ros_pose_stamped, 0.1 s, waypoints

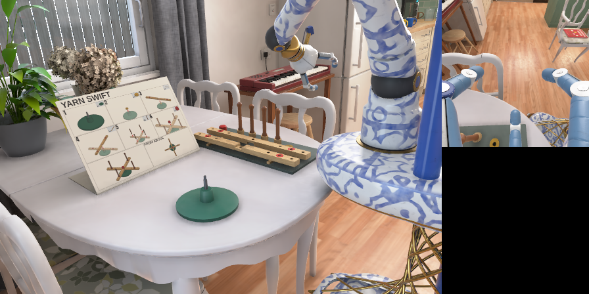R 335 -158 274, -11 -85 -51, -85 35 -39, 93, tips 0 -60 147, 45 26 147, -45 26 147. Base. Camera -166 961 499, 60 -71 -37, -78 -63 -6
pose: {position: {x: 0.3347, y: -0.1583, z: 0.2741}, orientation: {x: 0.402, y: -0.771, z: 0.403, w: 0.284}}
gripper: {position: 0.0929}
thumb: {thumb_x: 0.0000, thumb_y: -0.0595, thumb_z: 0.1467}
index: {index_x: 0.0449, index_y: 0.0260, index_z: 0.1468}
middle: {middle_x: -0.0449, middle_y: 0.0260, middle_z: 0.1468}
base: {forward: 0.0000, left: 0.0000, turn_left: 0.000}

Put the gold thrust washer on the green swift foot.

pose: {position: {x: 0.3498, y: -0.1573, z: 0.2338}, orientation: {x: 0.343, y: -0.854, z: 0.340, w: 0.193}}
gripper: {position: 0.0593}
thumb: {thumb_x: 0.0000, thumb_y: -0.0450, thumb_z: 0.1467}
index: {index_x: 0.0274, index_y: 0.0161, index_z: 0.1323}
middle: {middle_x: -0.0274, middle_y: 0.0162, middle_z: 0.1323}
base: {forward: -0.0001, left: 0.0001, turn_left: 0.000}
